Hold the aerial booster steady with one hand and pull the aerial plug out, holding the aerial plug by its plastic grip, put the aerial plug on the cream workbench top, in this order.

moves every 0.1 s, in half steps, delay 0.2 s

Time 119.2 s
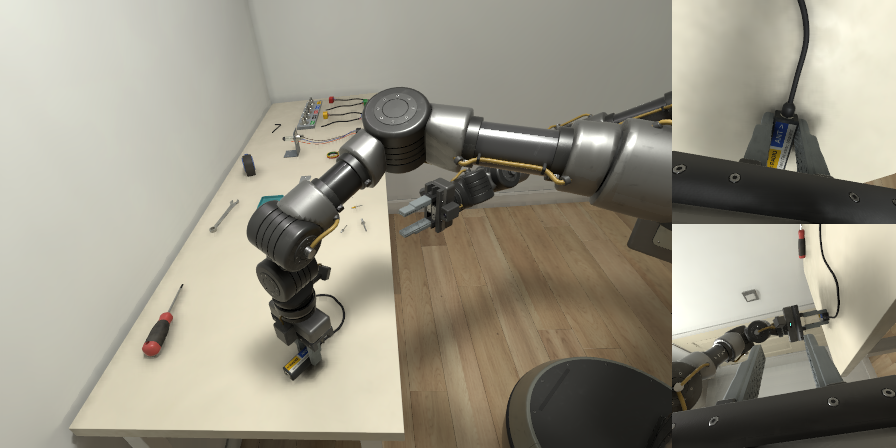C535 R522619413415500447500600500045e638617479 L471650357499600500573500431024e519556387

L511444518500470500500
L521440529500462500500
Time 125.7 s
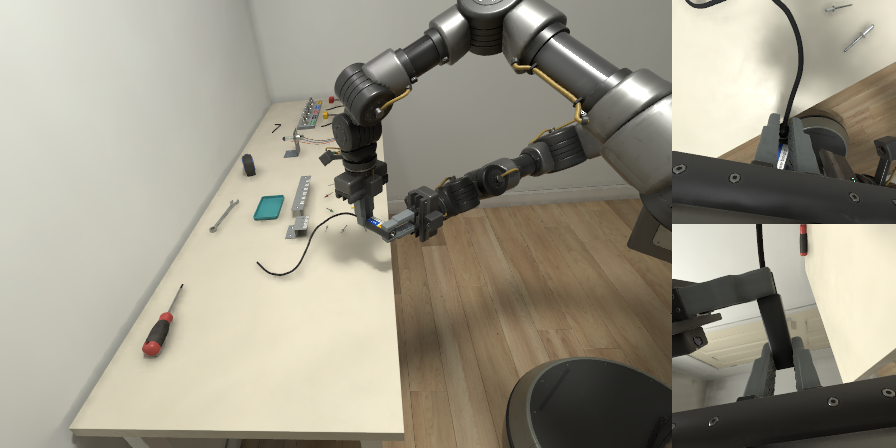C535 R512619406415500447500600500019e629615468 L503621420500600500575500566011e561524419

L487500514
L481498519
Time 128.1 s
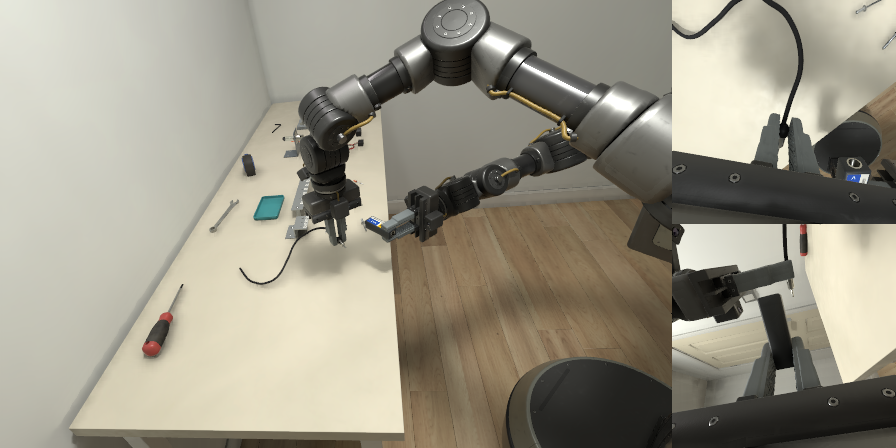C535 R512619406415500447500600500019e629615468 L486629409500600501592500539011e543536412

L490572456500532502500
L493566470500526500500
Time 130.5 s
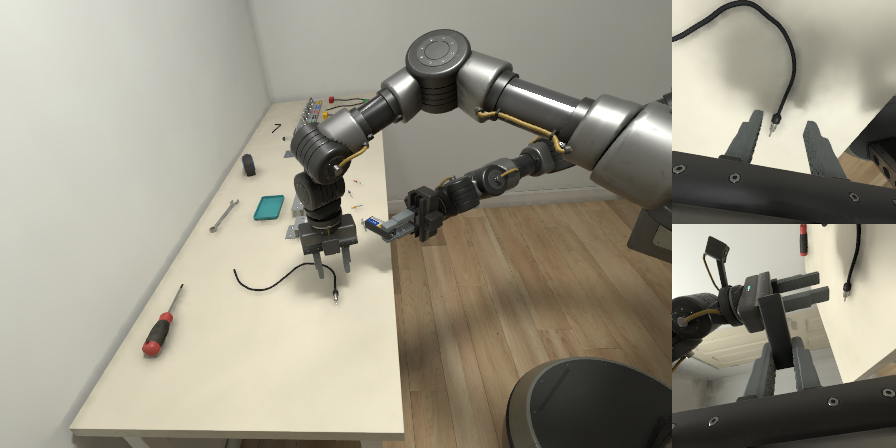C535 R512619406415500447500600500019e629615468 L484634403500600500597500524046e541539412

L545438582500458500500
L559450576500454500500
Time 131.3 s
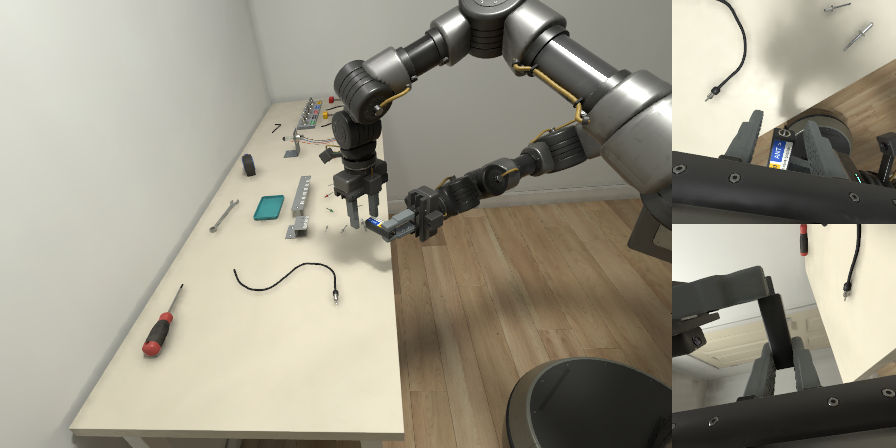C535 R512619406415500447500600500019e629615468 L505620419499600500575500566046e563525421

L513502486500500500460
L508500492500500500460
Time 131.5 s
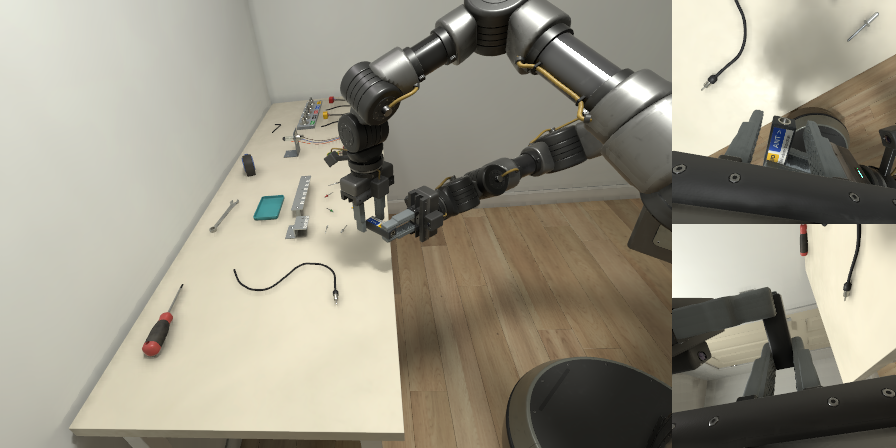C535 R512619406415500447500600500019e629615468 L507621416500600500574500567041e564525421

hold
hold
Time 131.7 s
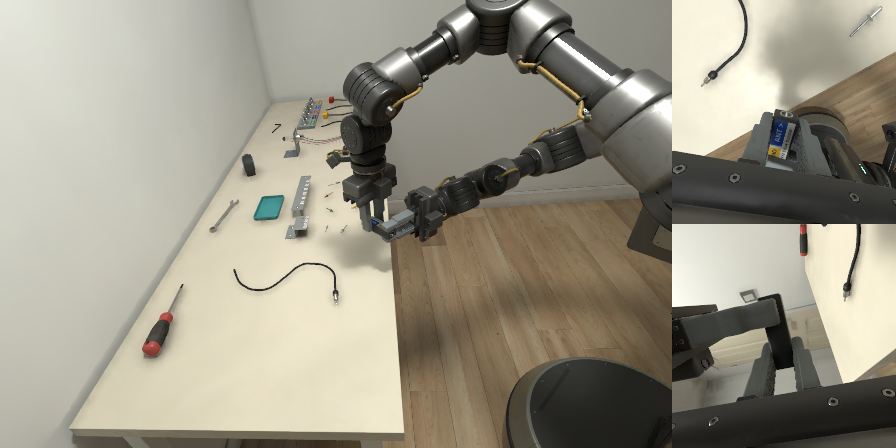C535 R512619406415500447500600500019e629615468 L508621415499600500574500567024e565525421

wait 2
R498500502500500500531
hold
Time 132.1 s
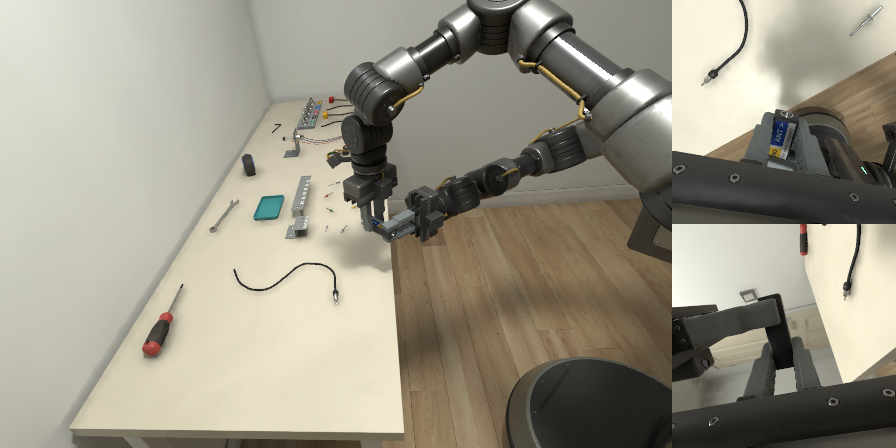C535 R512619406415500447500600500019e629615468 L508621415499600500574500567024e565525421

hold
L500500500
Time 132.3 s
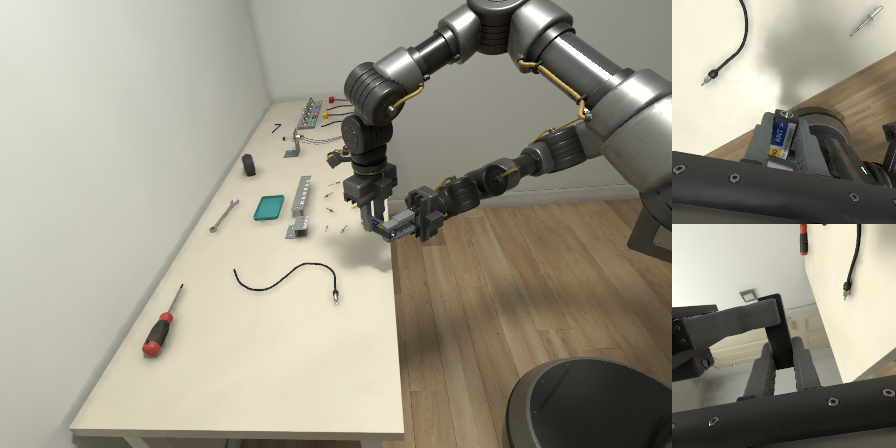C535 R512619406415500447500600500029e629615468 L508621415500600500574500567024e565525421

hold
hold
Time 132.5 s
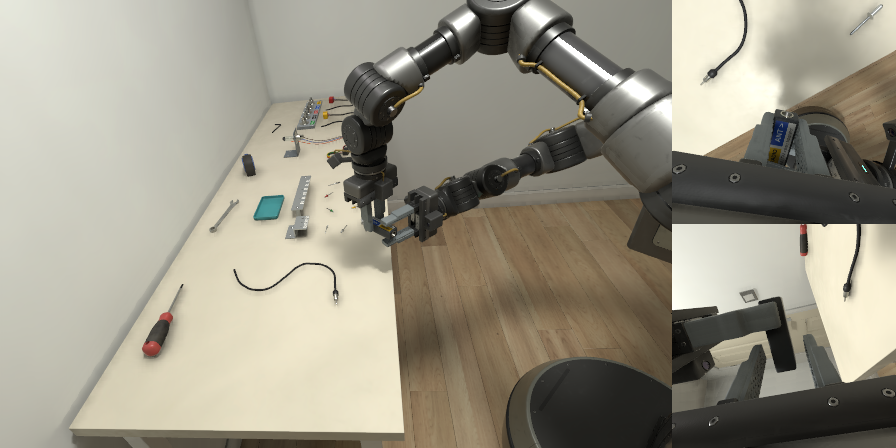C535 R512619406415500447500600500050e629615468 L508621415500600500574500567024e565525421

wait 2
R506500502 L494500490500504500500
R512500506 L485500475500510500500
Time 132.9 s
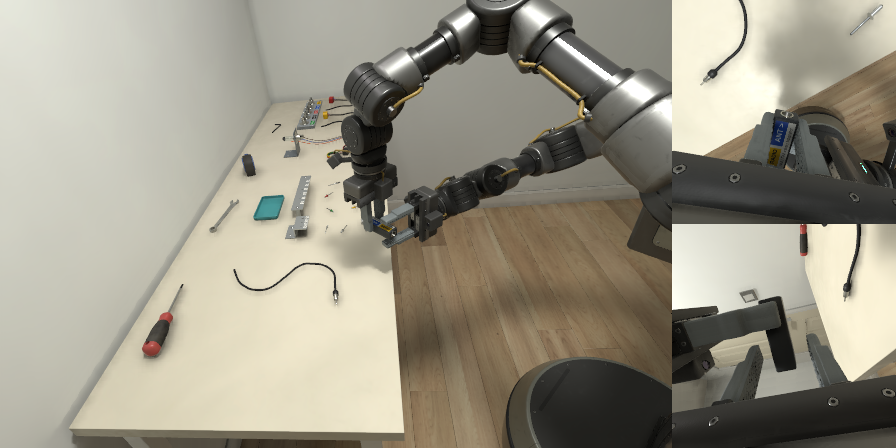C535 R512619406415500447500600500050e629615468 L508621415500600500574500567024e564525421

R523500515 L472502455500518500500
R533500521 L461504436500526500500e453502474
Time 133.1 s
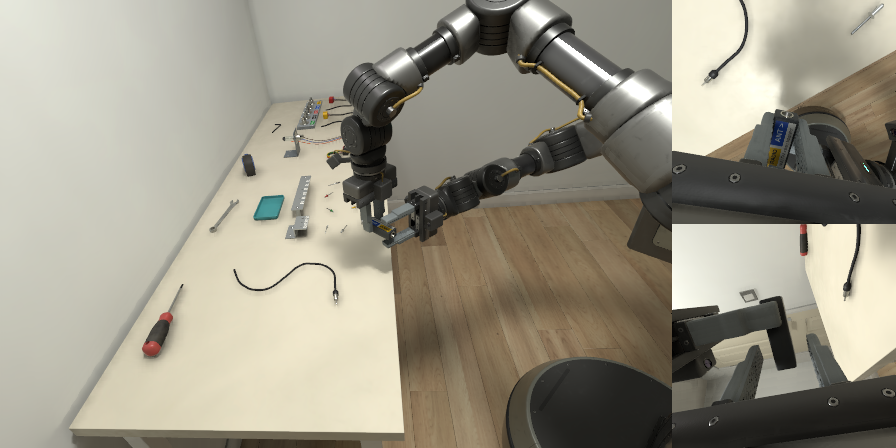C535 R513619407415500447500600500050e630615469 L507621414500600500576500565024e563525421

R543500526e532506545 L451508420500536500500e439506466
R545500528 L444510410500544500500
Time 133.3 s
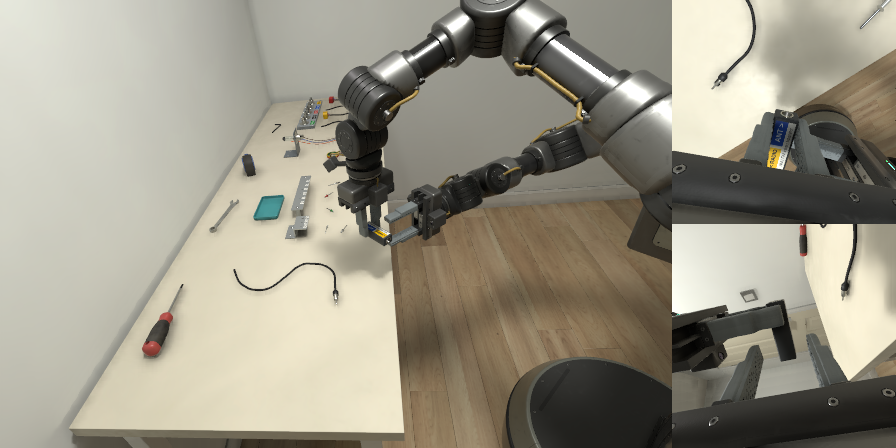C535 R516619409415500447500600500050e632616472 L503621408500600500581500559024e559525419

R541500526 L442516406500552500500
R531498521 L442520408500554502500
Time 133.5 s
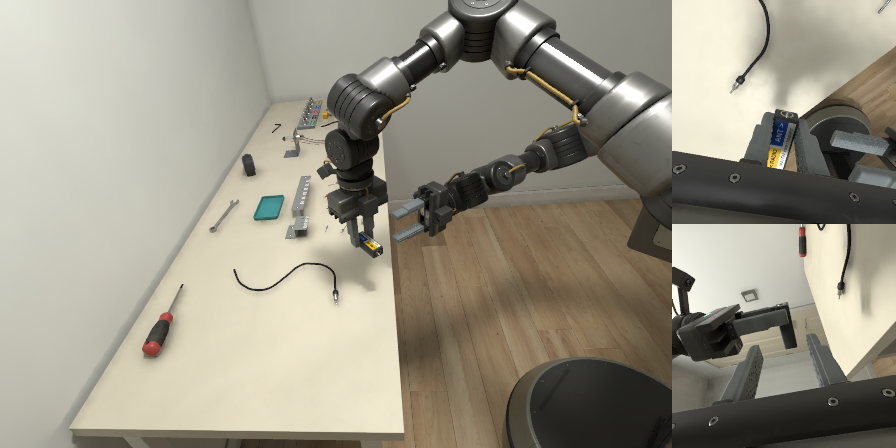C535 R520619411415500447500600500050e635616477 L498622400500600501589500546024e552526415

R519500513 L444522412500556502500
L447524418498556502500
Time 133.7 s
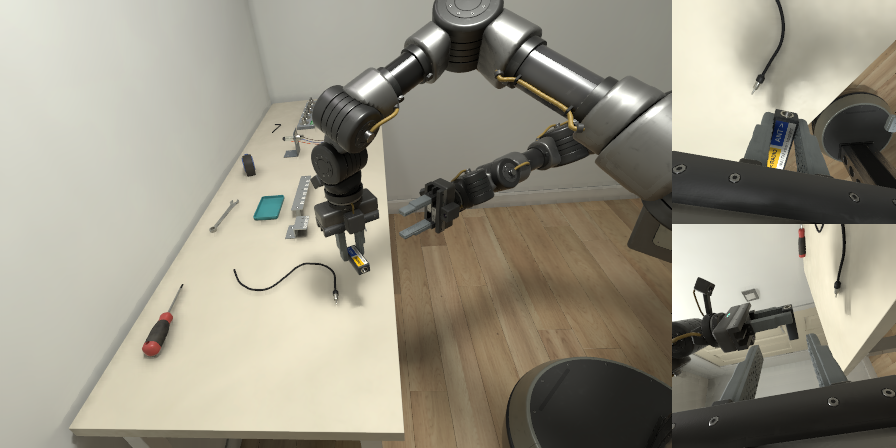C535 R524619414415500447500600500050e638617480 L492624391500600501595500530024e545529411

L451528420498556500500
L455532424500558500500
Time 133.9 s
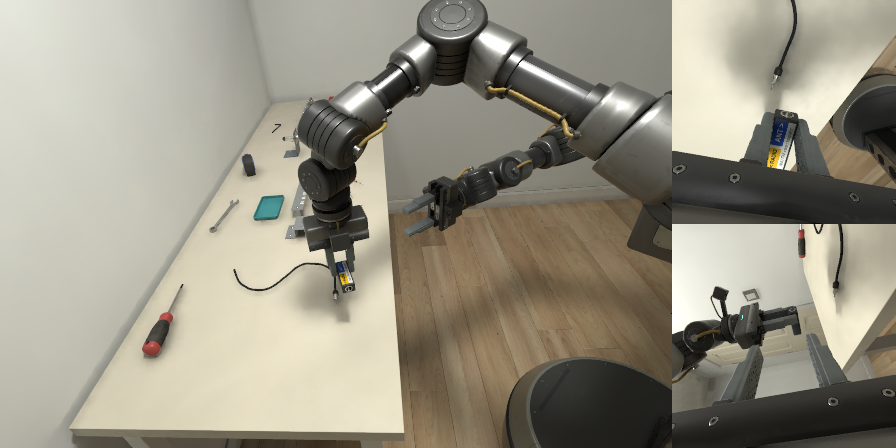C535 R525619414415500447500600500050e639617481 L487626383500600500599500512024e539533407

L457534428500556500500
L459536432500556500500e450538450
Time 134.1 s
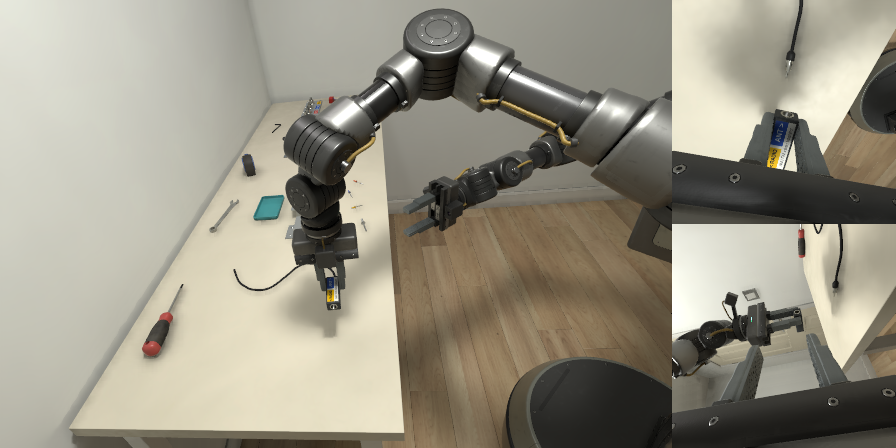C535 R525619414415500447500600500050e639617481 L482629375500600500600500493024e533537402

R502498500 L460540438500556502500
L464546443500558502500
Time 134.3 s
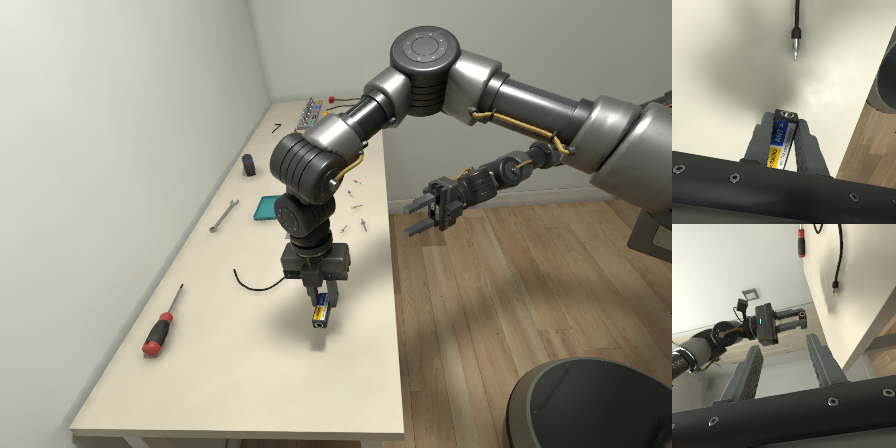C535 R525619414415500447500600500050e639617481 L478633369500600500597500475024e528541397

L470552451500554502500
L476552461500546500500
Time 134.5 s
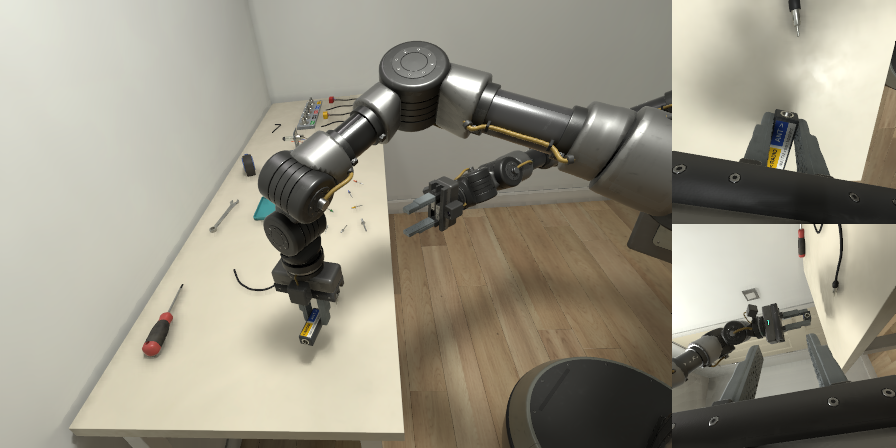C535 R525619414415500447500600500050e639617481 L475637363500600500590500456024e524545393

L483550475500538500500
L491542486500528500500
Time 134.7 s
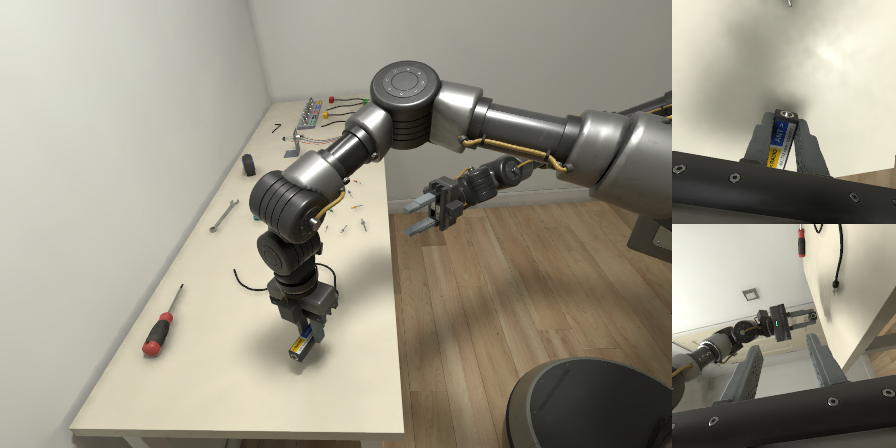C535 R525619414415500447500600500050e639617481 L472642359500600500582500442024e521551389

L496532494500518502500
L500520498
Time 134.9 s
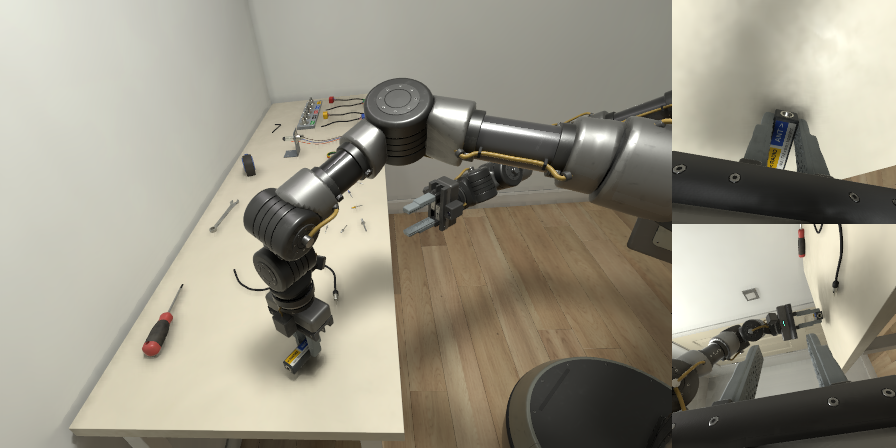C535 R525619414415500447500600500050e639617481 L471647358500600500575500434024e519555388

L500510500
hold
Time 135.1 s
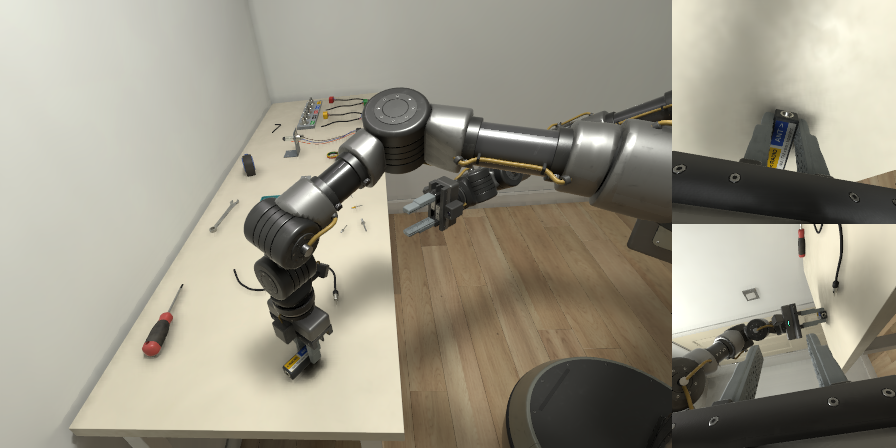C535 R525619414415500447500600500050e639617481 L471649357500600500573501432024e519557387

hold
hold
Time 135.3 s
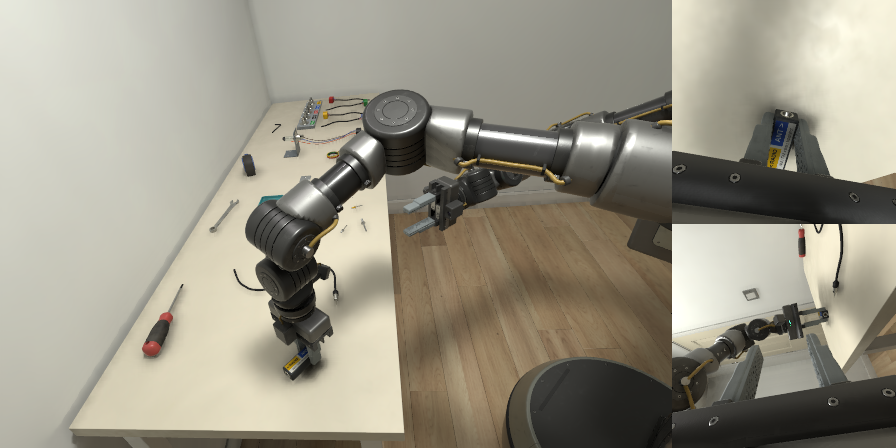C535 R525619414415500447500600500050e639617481 L471649357499600500573501432024e519557387

L500504500500500500516
hold
hold
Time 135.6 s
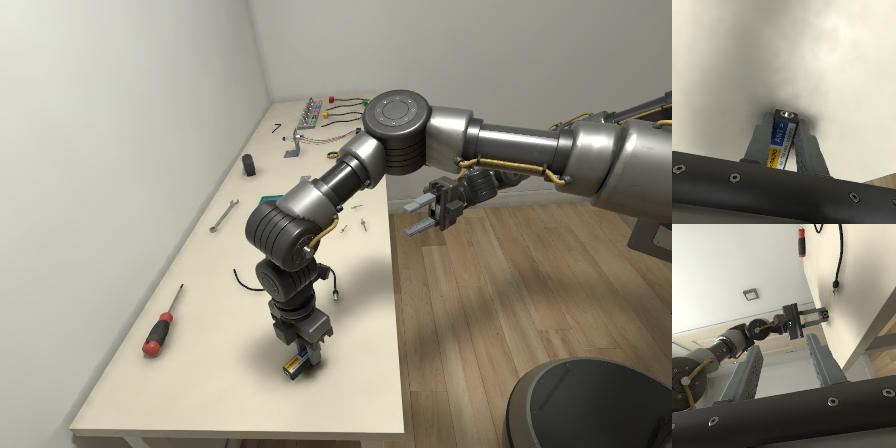C535 R525619414415500447500600500050e639617481 L471649357500600500573501431026e519557387

hold
L502496500500500500515
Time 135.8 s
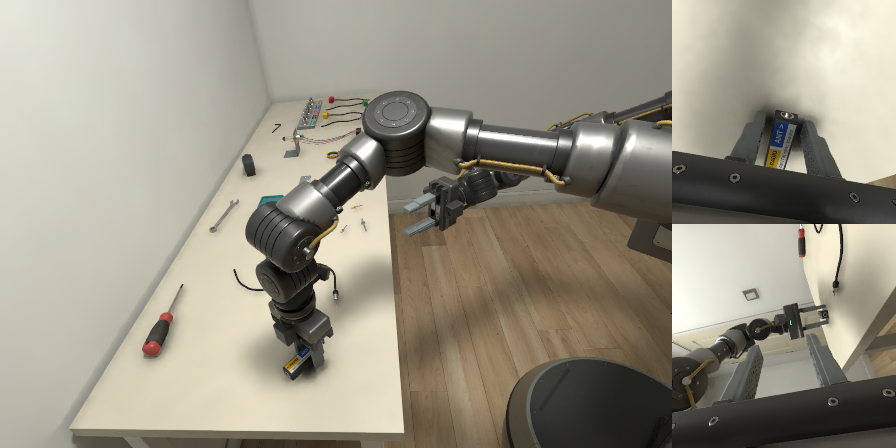C535 R525619414415500447500600500050e639617481 L471650357500600500573501431040e519557387

L502492500
L500482500500500500506
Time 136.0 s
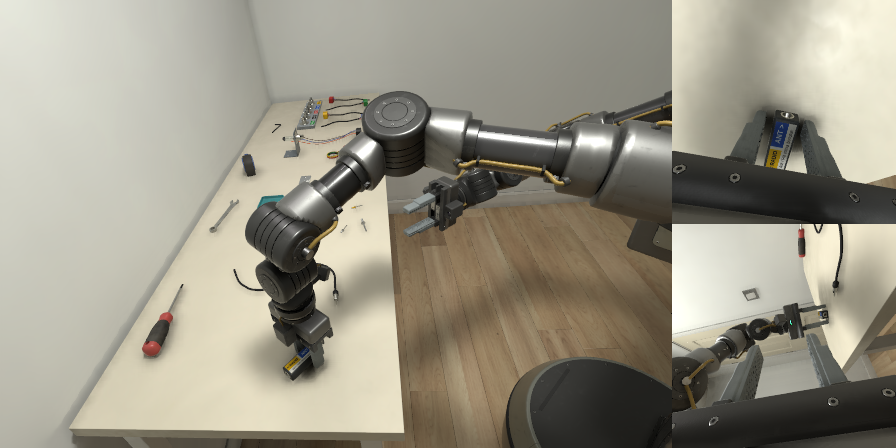C535 R525619414415500447500600500050e639617481 L471650357500600500573501431054e519557387

L500466500
L500444500
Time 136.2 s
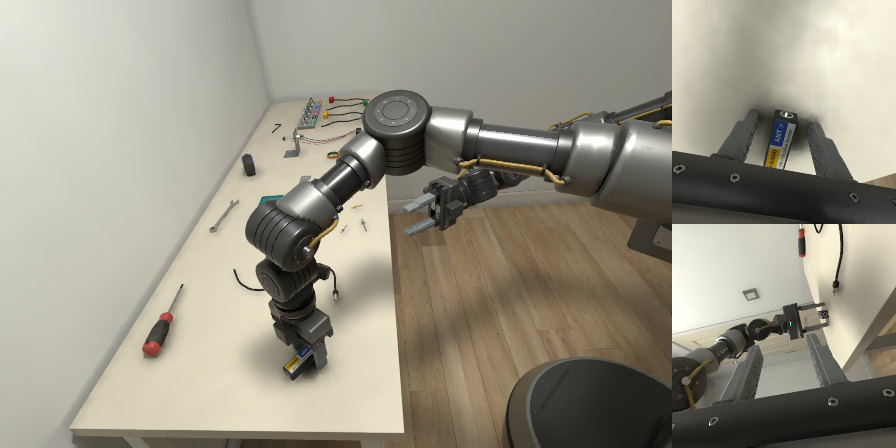C535 R525619414415500447500600500050e639617481 L471649357500600500573501431060e519556387

L502424500e510432494
L502416500e512420490
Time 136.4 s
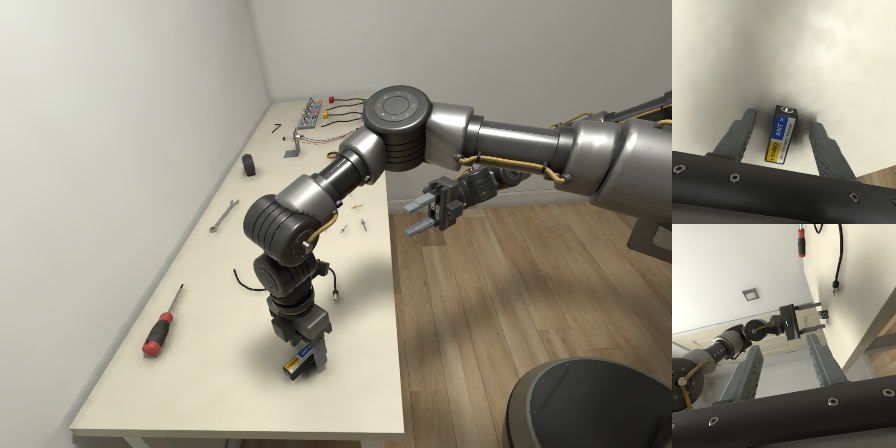C535 R525619414415500447500600500050e639617481 L471644357499600501573501431060e519553388

L502420500e514426491
L502436498
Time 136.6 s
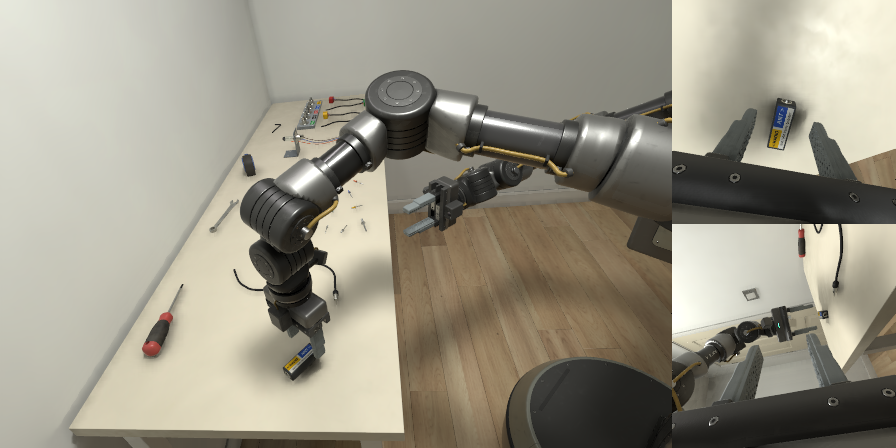C535 R525619414415500447500600500050e639618481 L471636357499600501573501431060e521545387

L500456500
L500474500
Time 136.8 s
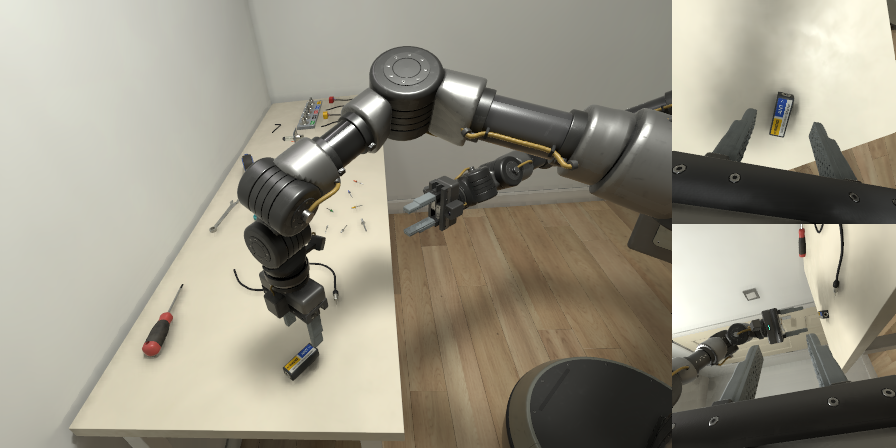C535 R525619414415500447500600500050e639618481 L471629357499600501573501432060e522540386

hold
L500496500
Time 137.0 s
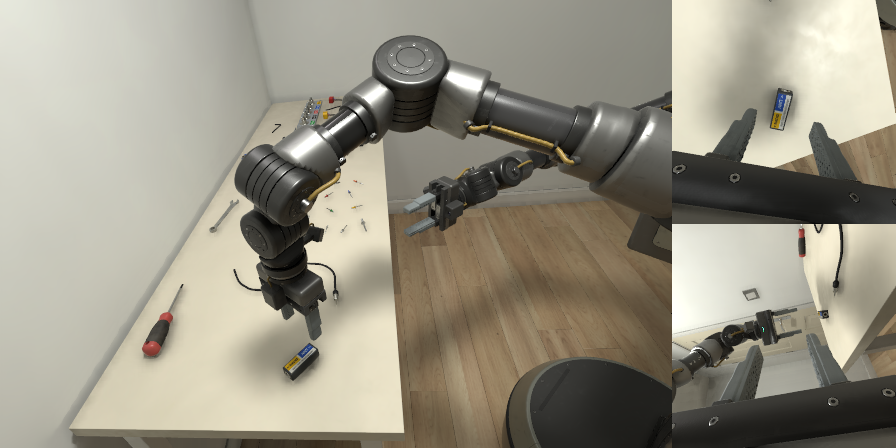C535 R525619414415500447500600500050e639618481 L471626357499600500573501431060e522538386

hold
hold
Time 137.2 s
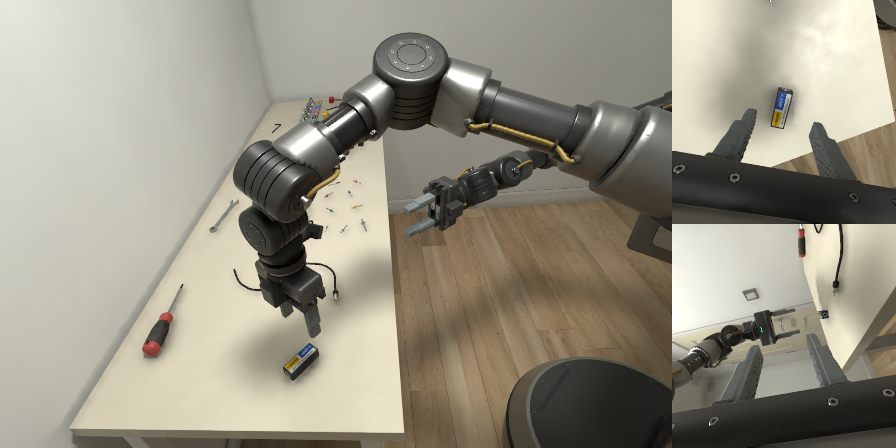C535 R525619414415500447500600500050e639618481 L471626357499600500573501431060e522538386

hold
hold
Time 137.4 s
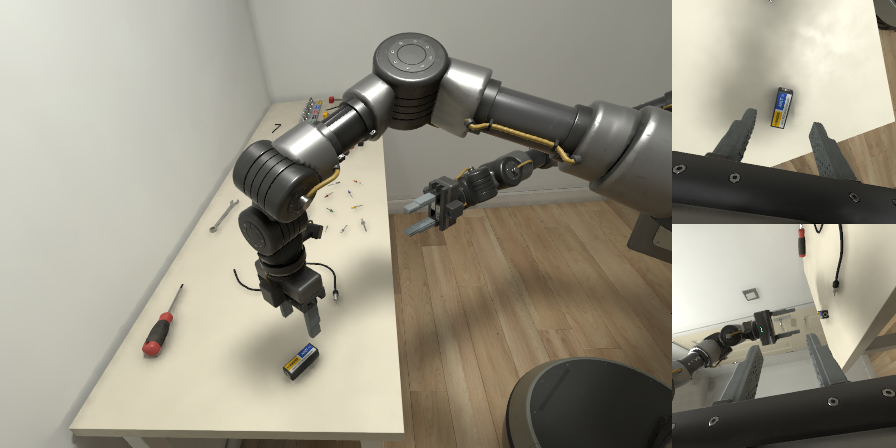C535 R525619414415500447500600500050e639618481 L471626357500600500573501431060e522538386

hold
hold
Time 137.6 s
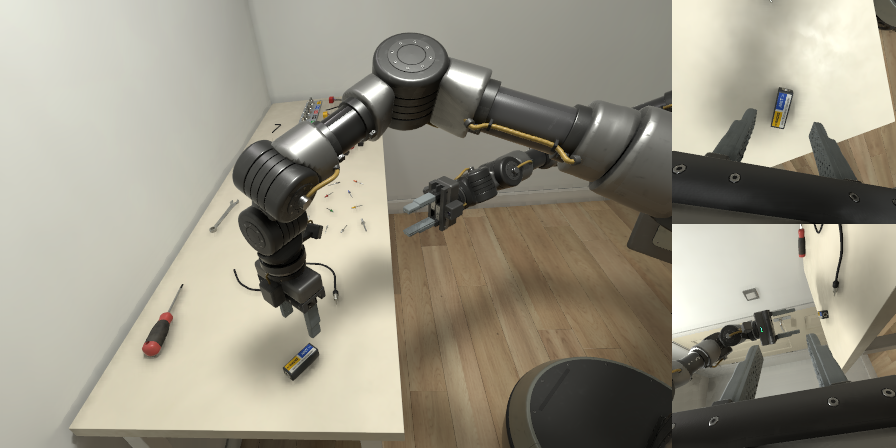C535 R525619414415500447500600500050e639618481 L471626357500600500573501431060e522538386

hold
hold
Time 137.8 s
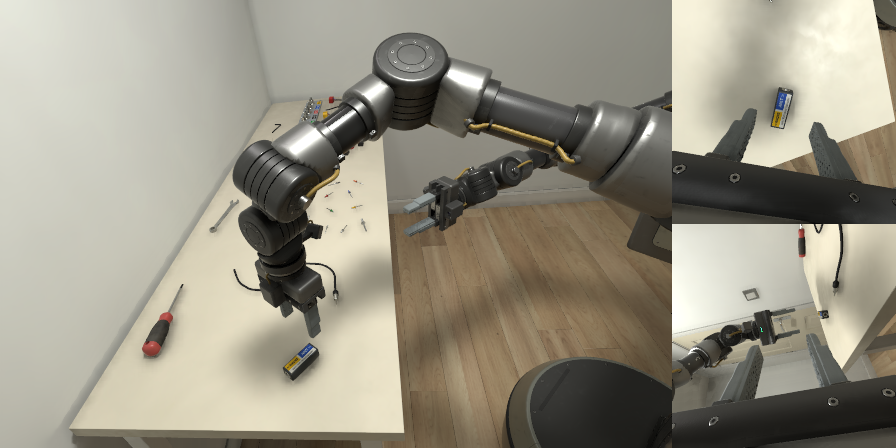C535 R525619414415500447500600500050e639618481 L471626357500600500573501431060e522538386

done
